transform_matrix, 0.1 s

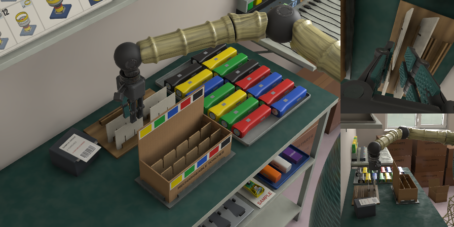R 824 167 931, -1 0 -100, 100 5 -1, 22. Base. Camera -190 893 2108, 54 -48 -69, -66 -75 -1
matrix: -0.051 0.999 -0.008 0.824 0.999 0.051 0.001 0.167 0.002 -0.008 -1.000 0.931; gripper: 0.022
base: 0.000 0.000 0.000

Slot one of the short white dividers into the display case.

matrix: -0.051 0.999 -0.008 0.824 0.999 0.051 0.001 0.167 0.001 -0.008 -1.000 0.908
